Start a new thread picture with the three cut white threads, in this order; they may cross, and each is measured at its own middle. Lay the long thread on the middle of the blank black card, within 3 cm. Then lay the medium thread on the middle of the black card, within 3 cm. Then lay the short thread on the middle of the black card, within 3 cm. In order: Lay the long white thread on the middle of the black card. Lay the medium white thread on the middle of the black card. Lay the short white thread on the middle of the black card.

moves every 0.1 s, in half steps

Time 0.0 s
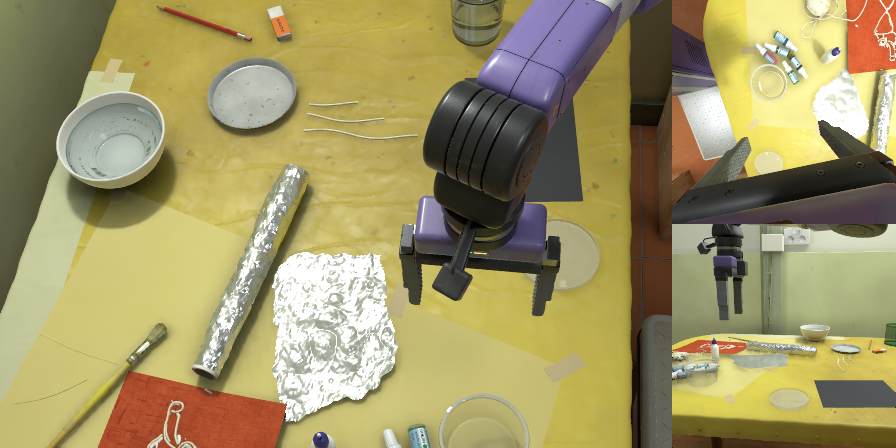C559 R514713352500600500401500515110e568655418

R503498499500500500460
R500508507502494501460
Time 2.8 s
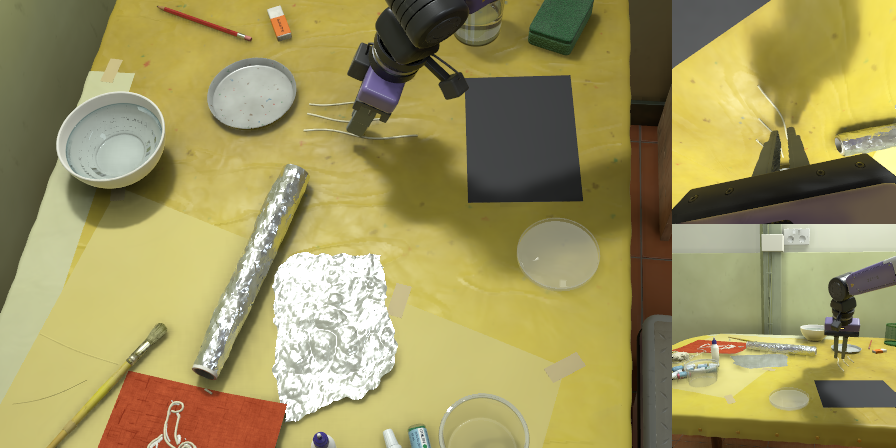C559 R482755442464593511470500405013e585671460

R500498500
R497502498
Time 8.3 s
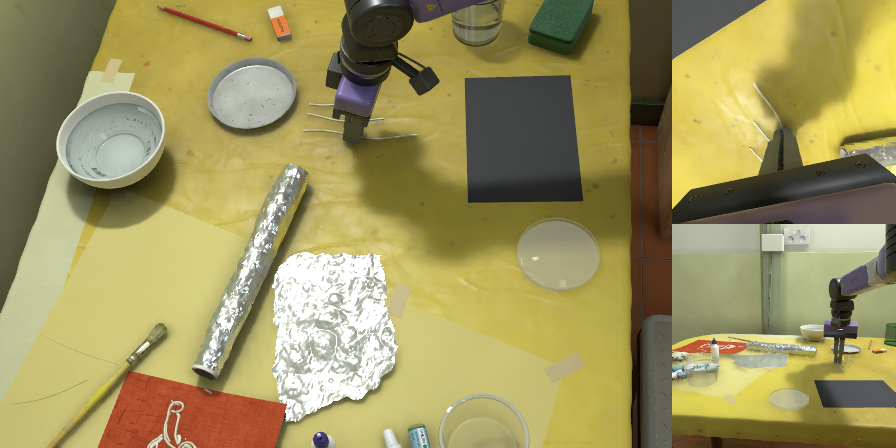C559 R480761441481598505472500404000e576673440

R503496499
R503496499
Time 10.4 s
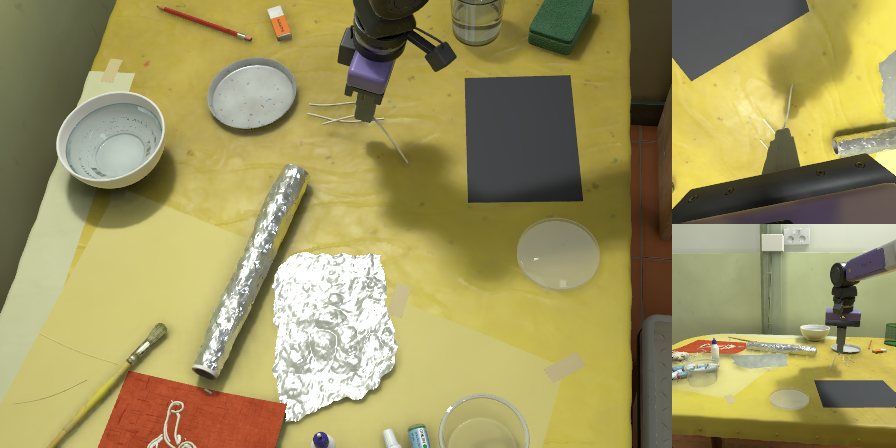C559 R487749441481598506470500405000e581666456

R589476496501518498500
R595492495498522499500
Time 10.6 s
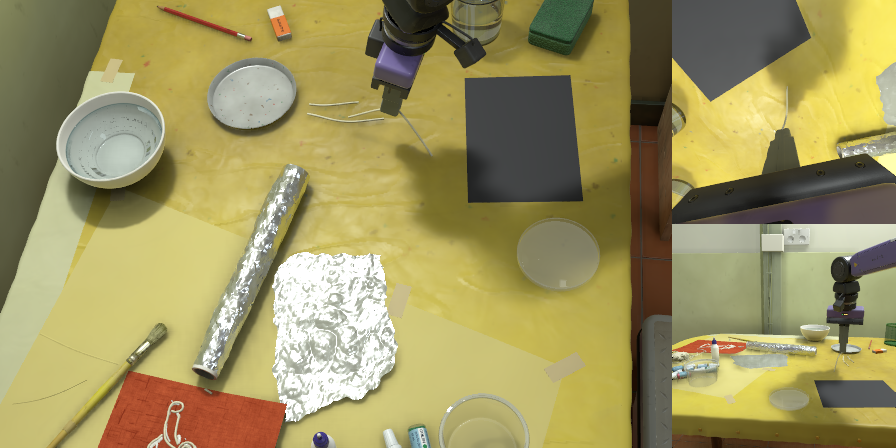C559 R496746440482598508464501407000e587663465

R596498496498526499500e553500563
R599500495499528497500e550506552
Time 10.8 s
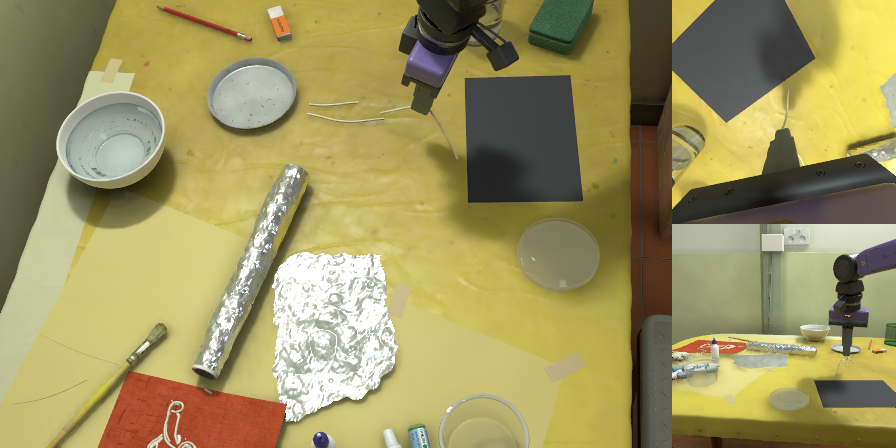C559 R506746440482598509456500410000e593663472

R597500494499528497500
R596502493498526499500
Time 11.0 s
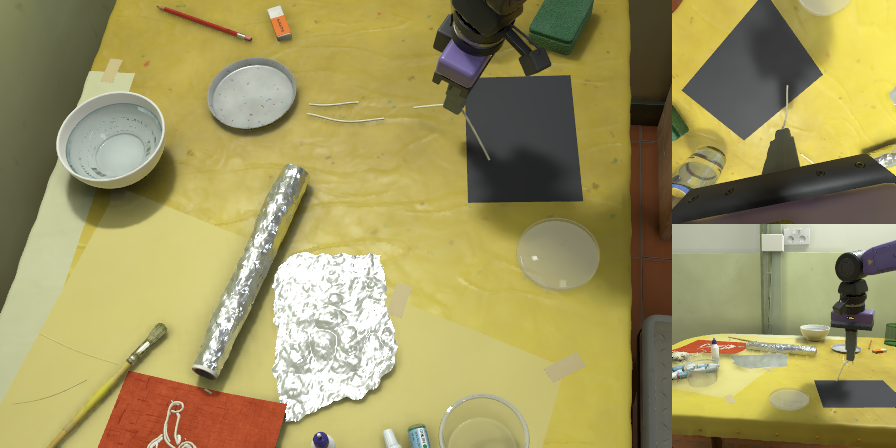C559 R517746440483598511446500416000e599663478

R595512495498524499500
R586522497498522499500
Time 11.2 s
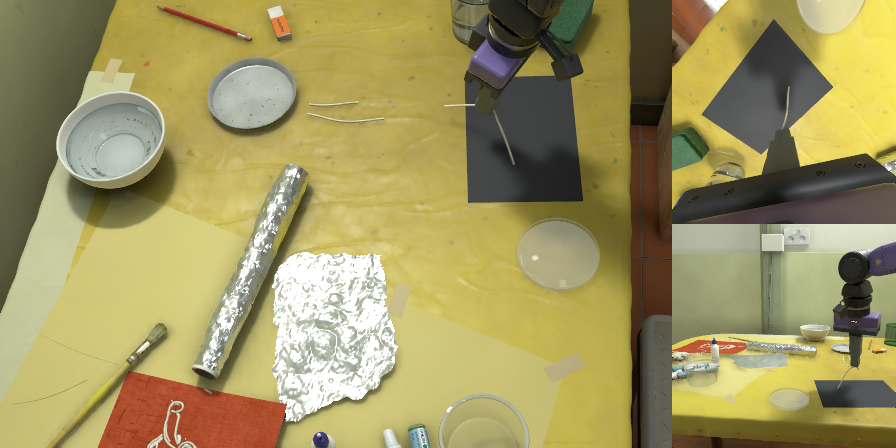C559 R527747439484598512439500421000e604664482

R560540497499516497500
R530552497501510498500
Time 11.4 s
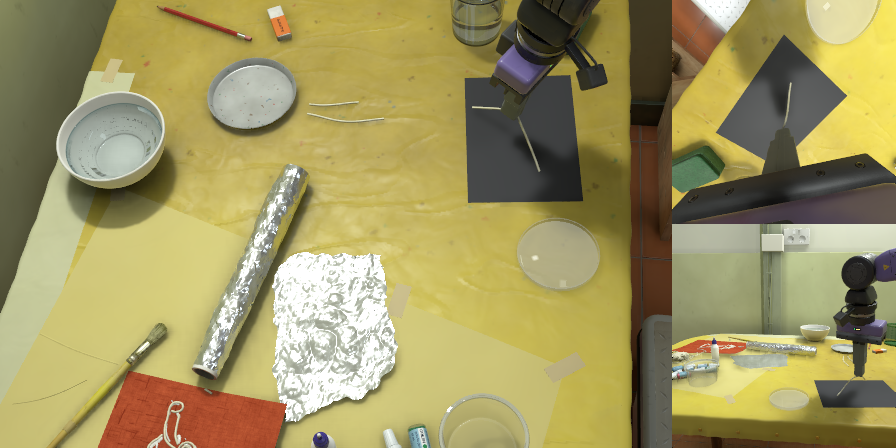C559 R534751439485598513434500425000e608666484

R514546497
R506532499
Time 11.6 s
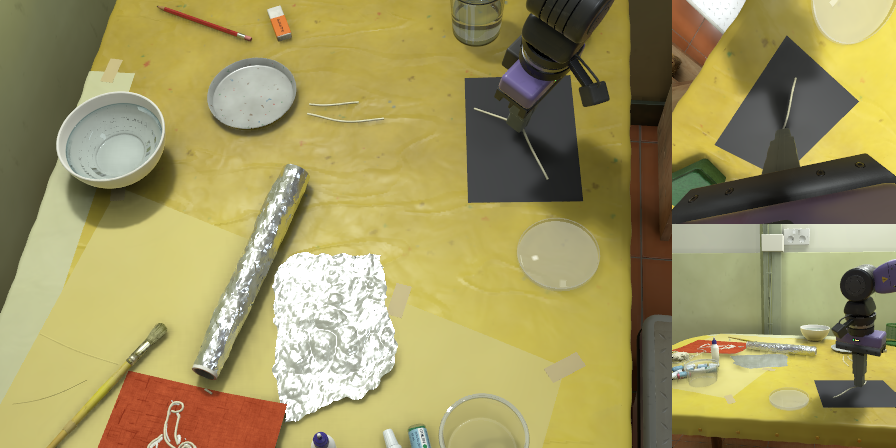C559 R536757439486598513432500426000e608669484

R501516498
hold
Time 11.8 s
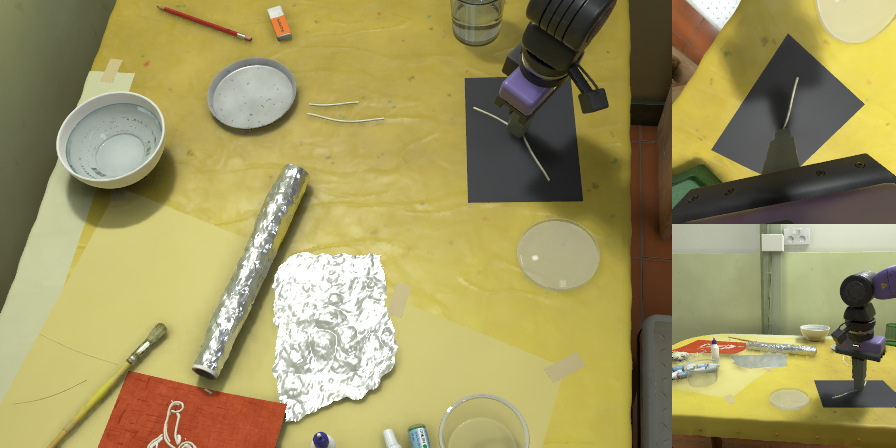C559 R536760439486598513432500426000e608671484

hold
R502496501500500500520
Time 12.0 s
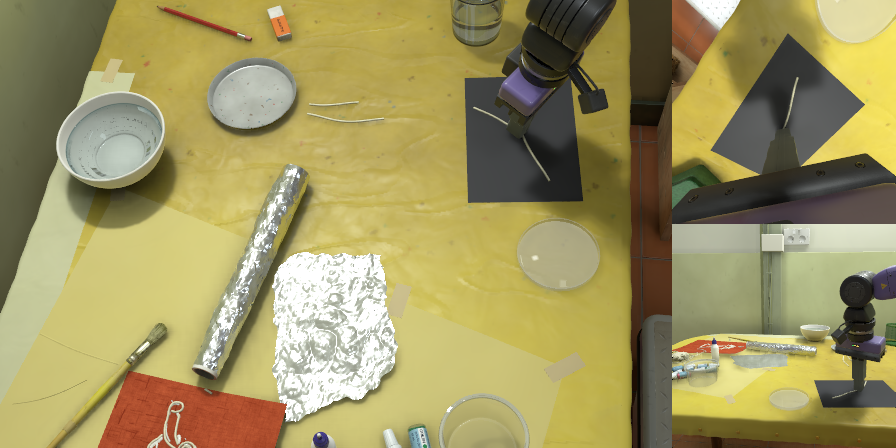C559 R536760439486598513433500426000e608671483

hold
hold
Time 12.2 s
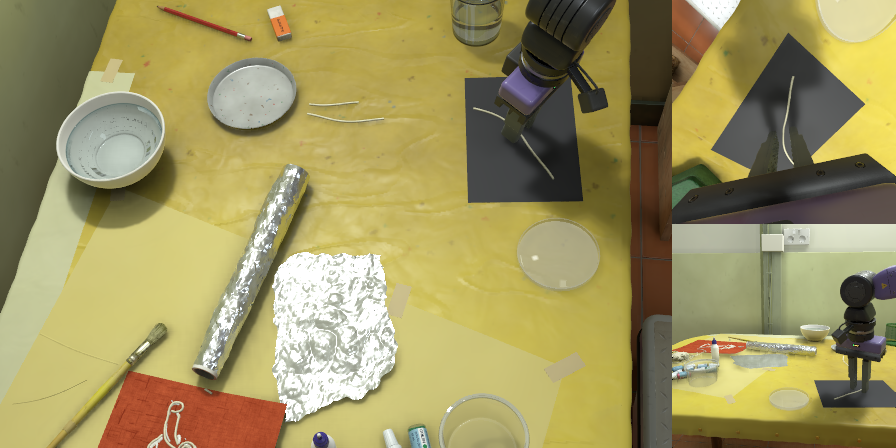C559 R536760439486598513433500426020e608671484

hold
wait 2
R501476498
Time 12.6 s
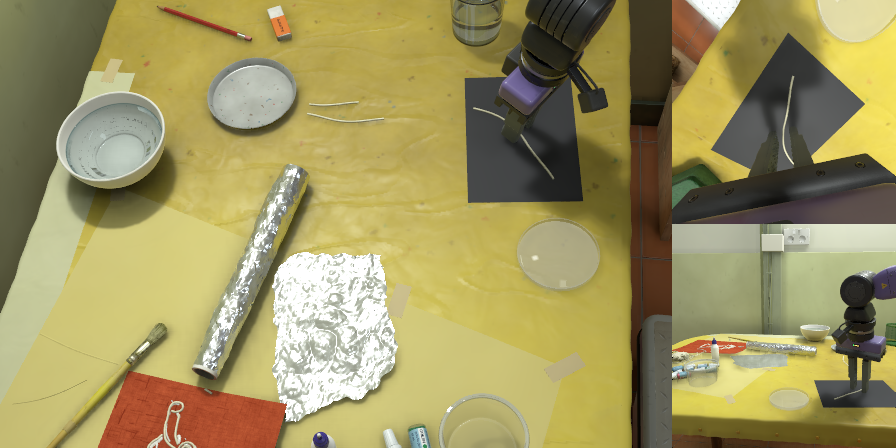C559 R536760439486598513433500426020e608671484

R494454499500496500500
R467444503499488502500
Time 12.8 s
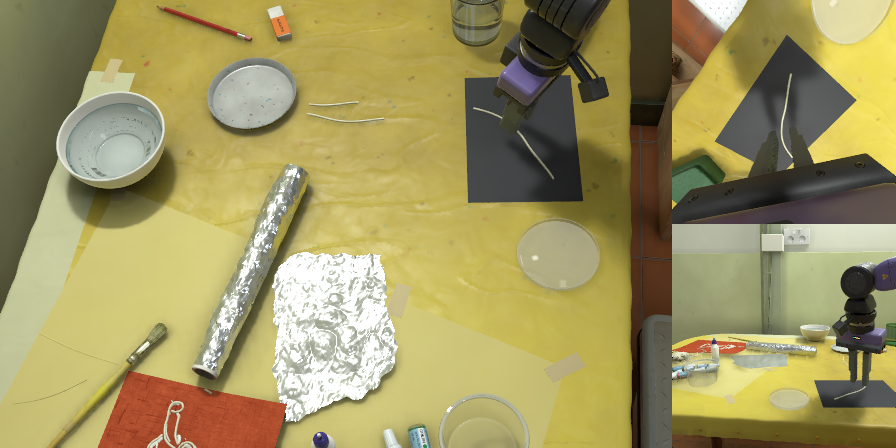C559 R534754439486598513434500425020e608668484

R439446507499482502500
R414464513500476500500e462482474
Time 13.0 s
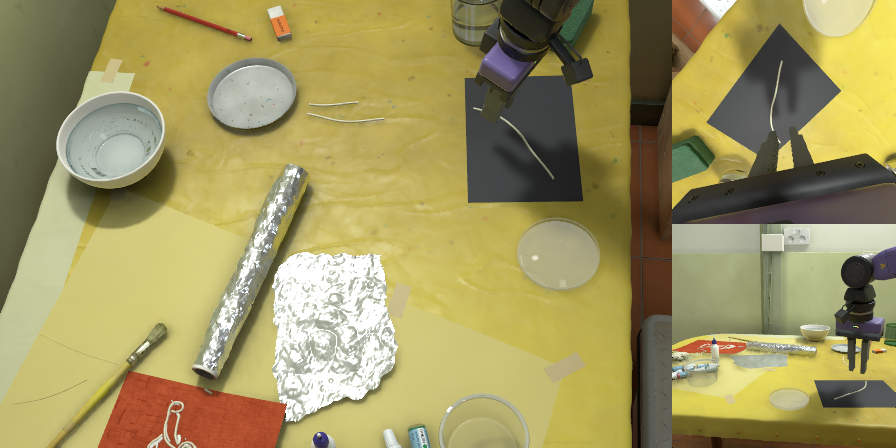C559 R526748440484598511440500420020e605664483

R401486516502472501500e451500461
R393496517502470501500
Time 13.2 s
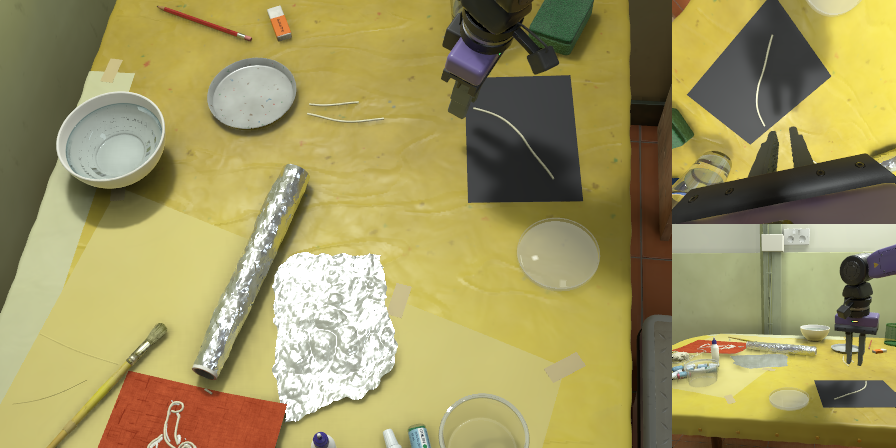C559 R514748442484598510450500414020e600664479

R393498517501470503500
R393498517501468503500
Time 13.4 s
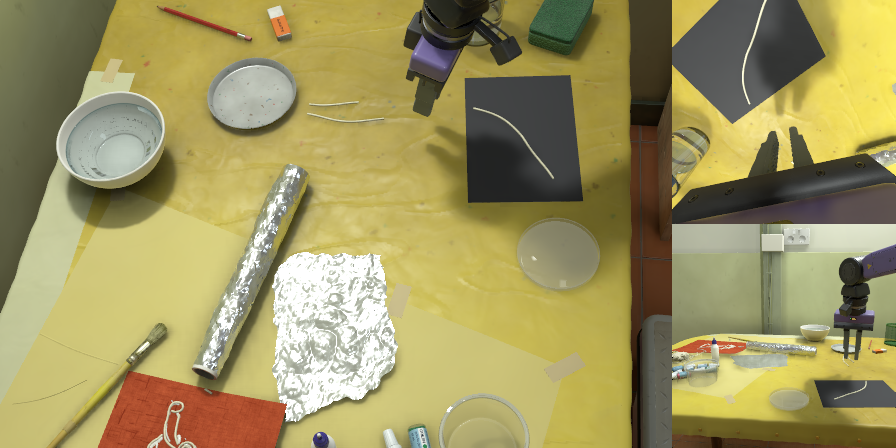C559 R503748444482598507460500408020e594664473

R396498516501470503500
R406500512501472503500
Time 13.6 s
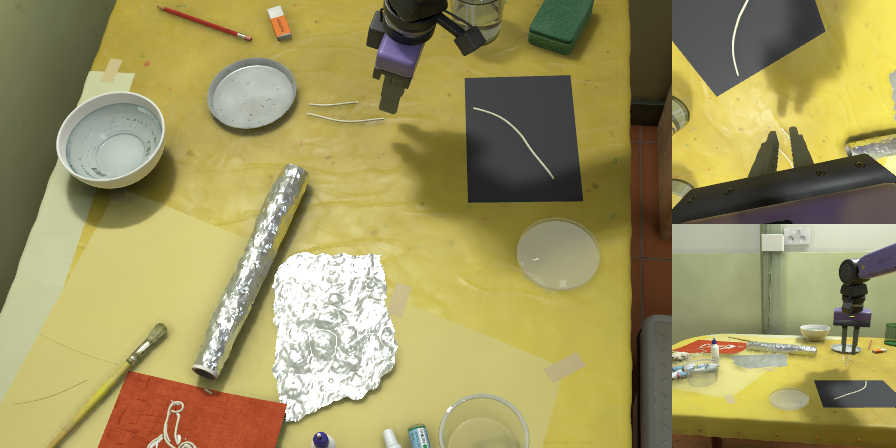C559 R491748446481598505471500404020e587665465

R419506513502476501500
R444518510502480501500
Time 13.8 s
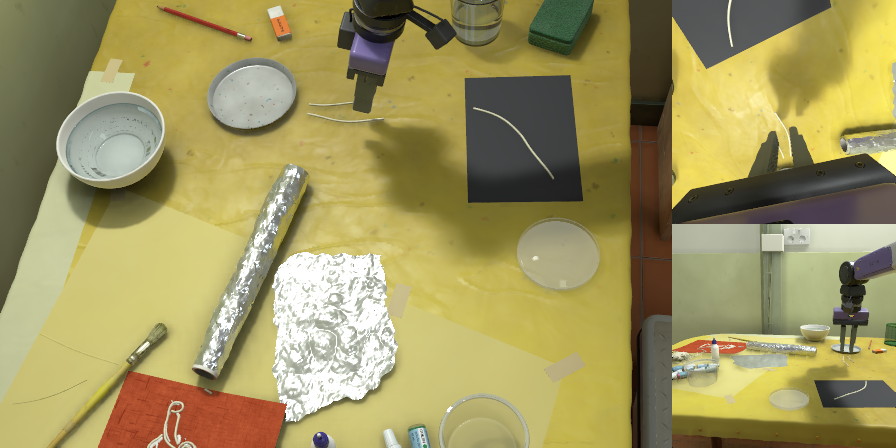C559 R483749447481598504479500402020e581666455

R469530504501484503500
R487524502
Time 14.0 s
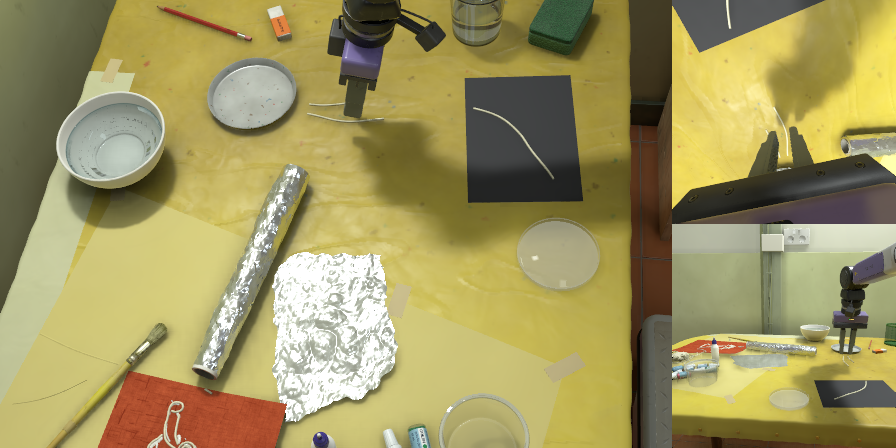C559 R481752448481598503484499401020e578669449

R497508498502498501500
R500498500
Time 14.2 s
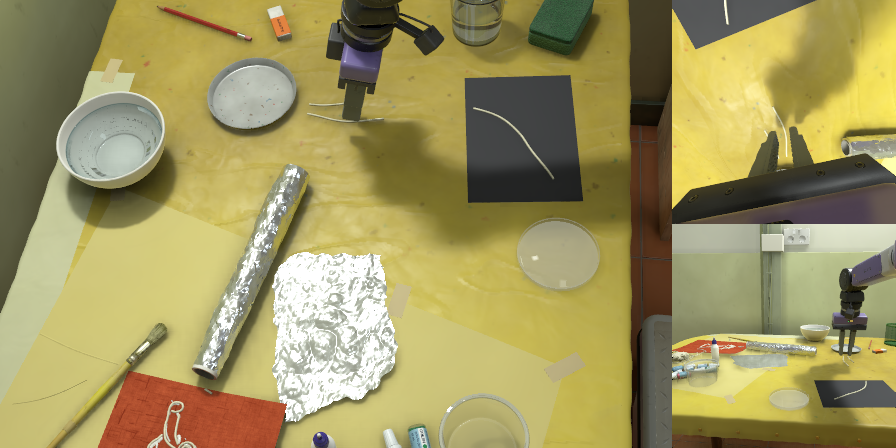C559 R480753447481598503485500401020e577669447

hold
hold
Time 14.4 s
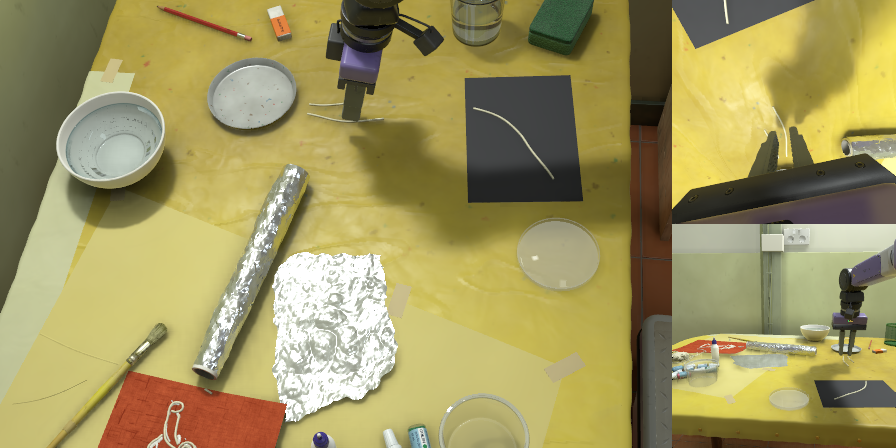C559 R480753447481598503485500401020e577669447

R504506500
R505518503
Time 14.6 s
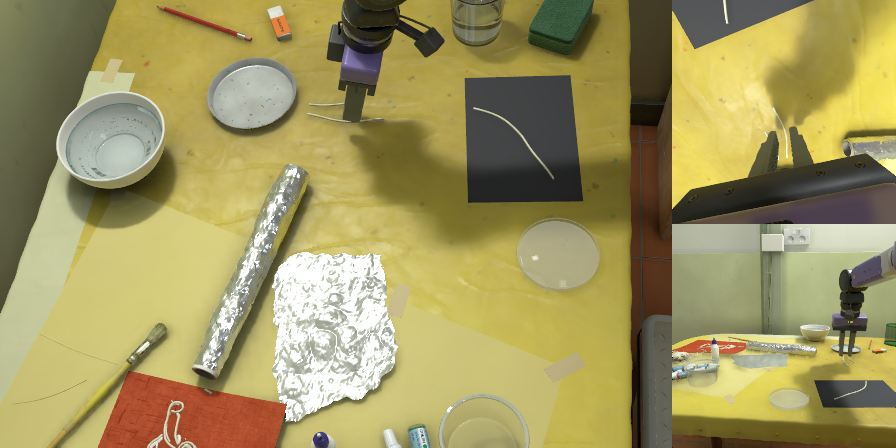C559 R481755448481598503485500401020e577670447

R503524502
R503526499
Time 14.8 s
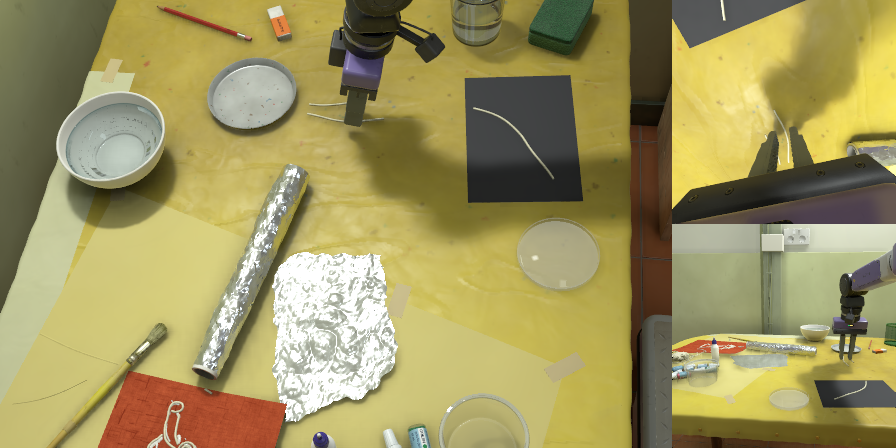C559 R481758448481598503485500401020e577671446

R501520498
R502510501
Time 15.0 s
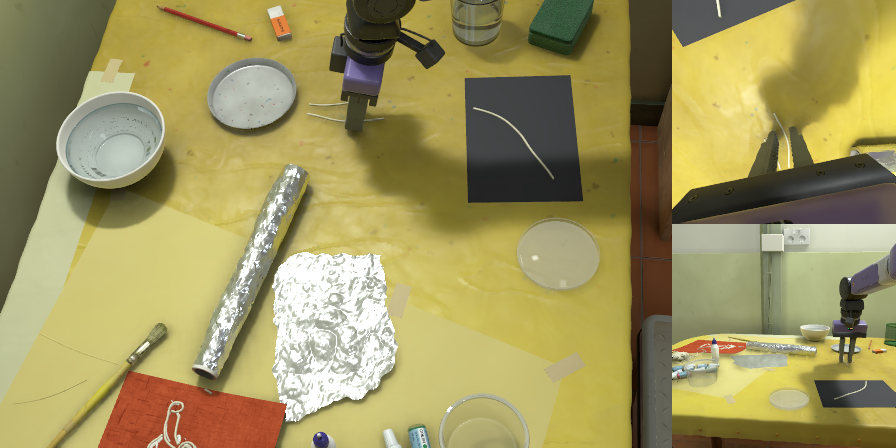C559 R481760448481598503485500401020e577673444

R501504498
hold
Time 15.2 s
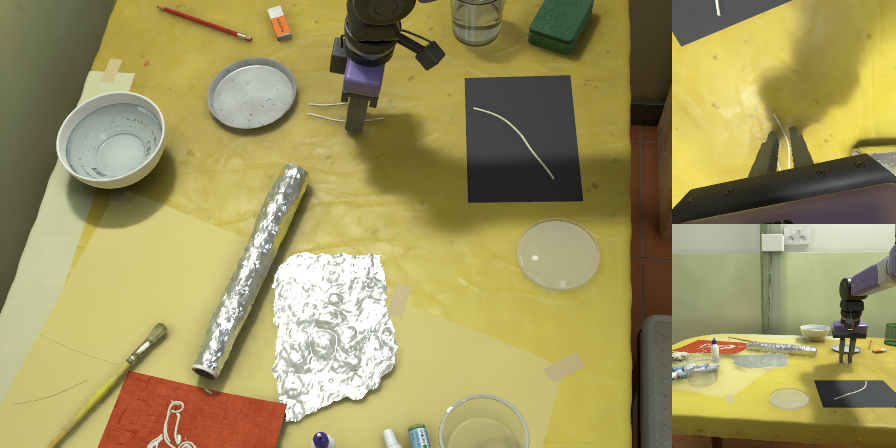C559 R481761448481598503485500401020e577673444

R501498498499500502480
hold
